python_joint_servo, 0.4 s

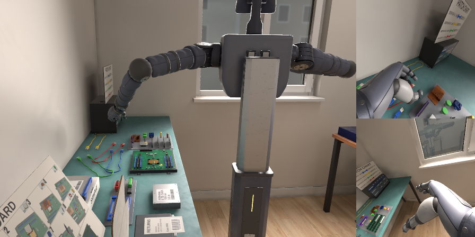R joints 63 66 -73 132 57 -31 90, 449 -72 391, -7 82 -57, 100 9 0, 96, tips 15 -12 123, 21 106 124, 4 106 125, -13 107 122, -28 104 102. L joints 102 131 -135 96 147 1 -8, 267 668 189, 69 -24 -68, -30 -95 3, 16, tips 15 -25 124, 15 -69 125, 6 -43 74, -10 -40 66, -22 -39 60. Torso joints 899. Base. Camera -1242 298 577, 97 3 -25, 3 -100 1
right.servo_j([1.106, 1.157, -1.275, 2.304, 0.993, -0.533, 1.571])
right.gripper.move(0.096)
right.move_thumb(0.015, -0.012, 0.123)
right.move_index(0.021, 0.106, 0.124)
right.move_middle(0.004, 0.106, 0.125)
right.move_ring(-0.013, 0.107, 0.122)
right.move_little(-0.028, 0.104, 0.102)
left.servo_j([1.787, 2.278, -2.362, 1.676, 2.560, 0.010, -0.144])
left.gripper.move(0.016)
left.move_thumb(0.015, -0.025, 0.124)
left.move_index(0.015, -0.069, 0.125)
left.move_middle(0.006, -0.043, 0.074)
left.move_ring(-0.010, -0.040, 0.066)
left.move_little(-0.022, -0.039, 0.060)
torso.move(0.899)
base.move(0.000, 0.000, 0.000)

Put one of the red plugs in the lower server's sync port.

right.servo_j([1.106, 1.156, -1.275, 2.304, 0.991, -0.532, 1.572])
left.servo_j([1.865, 2.344, -2.396, 1.669, 2.514, 0.006, -0.177])
left.move_thumb(0.015, -0.024, 0.124)
left.move_little(-0.021, -0.039, 0.060)
